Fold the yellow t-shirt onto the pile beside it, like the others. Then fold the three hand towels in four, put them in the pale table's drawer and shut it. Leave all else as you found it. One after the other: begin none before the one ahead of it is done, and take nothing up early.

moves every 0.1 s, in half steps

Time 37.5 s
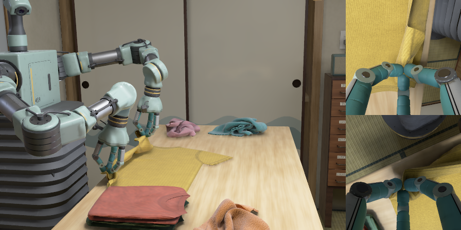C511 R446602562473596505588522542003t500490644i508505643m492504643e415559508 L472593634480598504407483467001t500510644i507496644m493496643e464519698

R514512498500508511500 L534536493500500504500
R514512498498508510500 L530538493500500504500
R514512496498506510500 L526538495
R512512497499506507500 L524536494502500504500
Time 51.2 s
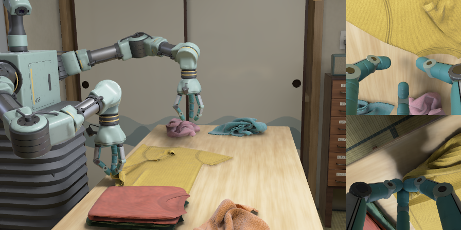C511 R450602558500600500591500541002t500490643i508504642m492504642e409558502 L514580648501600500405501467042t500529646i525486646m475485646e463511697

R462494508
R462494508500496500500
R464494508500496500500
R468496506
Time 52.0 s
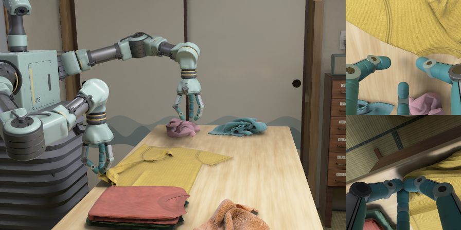C511 R440601559500600500589500545002t500490643i508504642m492504642e406559500 L514580648501600500405501467042t500529646i525486646m475485646e463511697

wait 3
R498498501
hold
R496496502
R491494504500496500500
R486492508500494500500
R479488512500490500500
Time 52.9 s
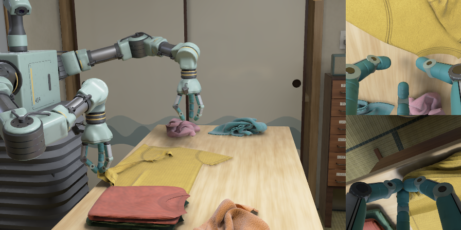C511 R440601560500600500589500547002t500490643i508504642m492504642e406559500 L514580648501600500405501467042t500529646i525486646m475485646e463511697

R473486514498488501500
R472484515498486501500
R470484516500484500500
R472484517500484500500
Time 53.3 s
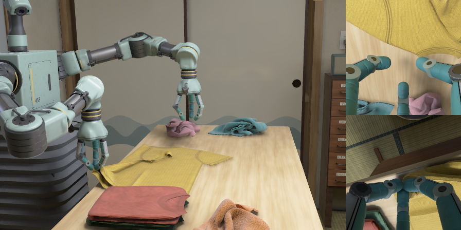C511 R436599562500600499585500553002t500490643i508504642m492504642e407557501 L514580648501600500405501467042t500529646i525486646m475485646e463511697

R472484517500484500500t500516491
R472484517500486500500
R473486514500486500500
R477488513500488500500i479488485m521488485
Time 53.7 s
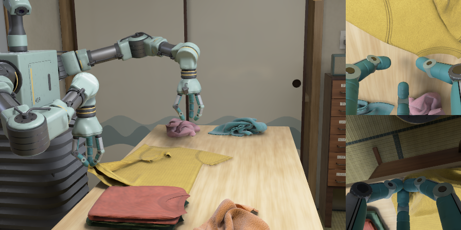C511 R431597564500600500580500560002t500491643i508504643m492504643e409556501 L514580648501600500405501467042t500529646i525486646m475485646e463511697

R484490509
Rt500516490
Ri479488484
Rt500517490m522488484
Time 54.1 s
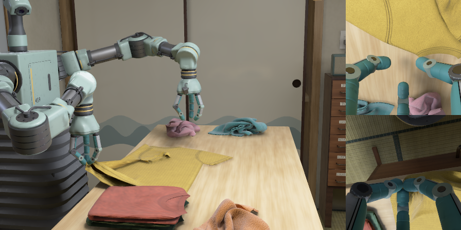C511 R430596565500600499578500563002t500490644i508504643m492504643e409556502 L514580648501600500405501467042t500529646i525486646m475485646e463511697

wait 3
Ri478488484
hold
R499498498
R503500492
R509500487
R513502481
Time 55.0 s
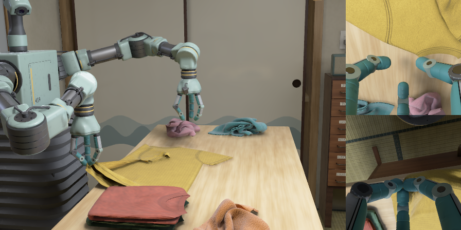C511 R431596564500600500578500563002t500490644i508504643m492504643e408556501 L514580648501600500405501467042t500529646i525486646m475485646e463511697

R519502478
R523504474500504500500
R528504474500510500500
R531506475500514500500
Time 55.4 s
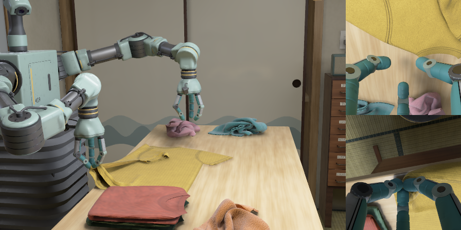C511 R435597560500600500580500560002t500490644i508504643m492504643e406555499 L514580648501600500405501467042t500529646i525486646m475485646e463511697

R531506477500518500500
R532506479500518500500
R533508481502518504500i478488483
R532510483501516508500
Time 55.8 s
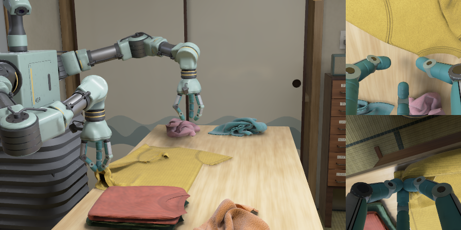C511 R440599556498600500585501552002t500490644i508504643m492504643e405556498 L514580648501600500405501467042t500529646i525486646m475485646e463511697

R533514485501514513500
R532518488500514515500
R533520490501514517500
R533522490501514517500
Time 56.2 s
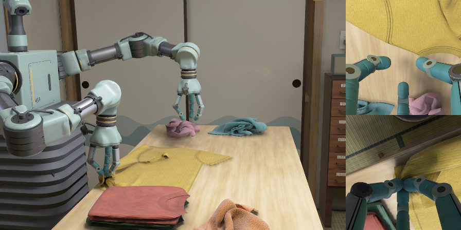C511 R446602554489599502589509545002t500491644i508504643m492504643e407556500 L514580648501600500405501467042t500529646i525486646m475485646e463511697

R533522490501512517500
R531522490501512517500
R528520494501510517500
R523518496503508516500
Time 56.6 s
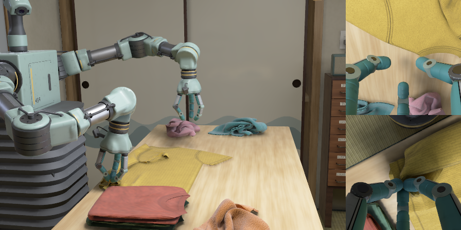C511 R451606552479598504590518539002t500491644i508504643m492504643e410557503 L514580648501600500405501467042t500529646i525486646m475485646e463511698

R518514496501506513500
R512510497501506508500
hold
hold
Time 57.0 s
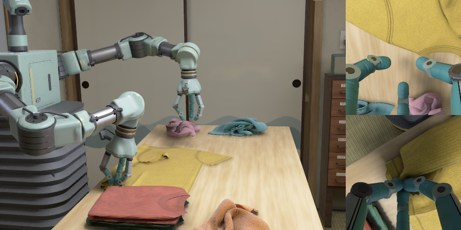C511 R453608552475597505591522536002t500491644i507504643m492504643e413558505 L514580648501600500405501467042t500529646i525486646m475485646e463511698

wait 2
R500498500
R505496498499500503500
R514496496499502507500
R519494494500502509500
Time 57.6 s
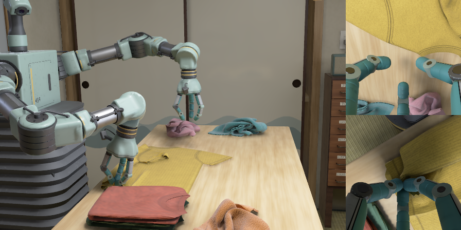C511 R454608551473596505590523536002t500491644i507504643m492504643e414557506 L514579648501600500405501467042t500529646i525486646m475485646e463511698

R521496493500504511500
R521496493500504511500
R519496494500504509500
R514496496
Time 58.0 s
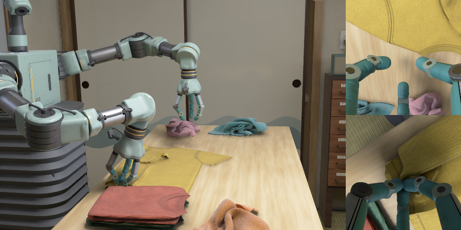C511 R458607550468594506590528534002t500491644i507504643m492504643e417555508 L514580648501600500405501467042t500529646i525486646m475485646e463511698

hold
hold
R498496501500500500500
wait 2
R496500502499500494500
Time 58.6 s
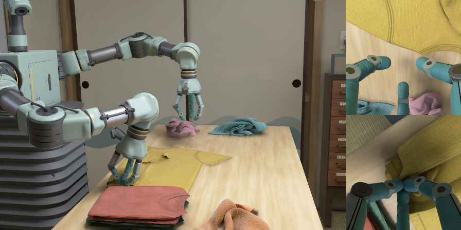C511 R459607550467594506589530534002t500491644i507504643m492504643e418554509 L514579648501600500405501467042t500529646i525486646m475485646e463511698

R495500502497498484500
R492502501496498476500
R492502501494496468500
R490504502493498466500
